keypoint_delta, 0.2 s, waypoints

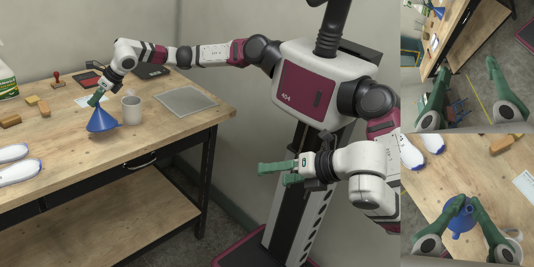R -332 651 1082, -58 81 -3, 16 16 97, 8. L 215 528 604, -60 64 49, 80 54 27, 75. Camera 792, 4 57 82, 100 -7 0

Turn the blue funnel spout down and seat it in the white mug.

R522487485524510476520512459 L462525512470472501528509520
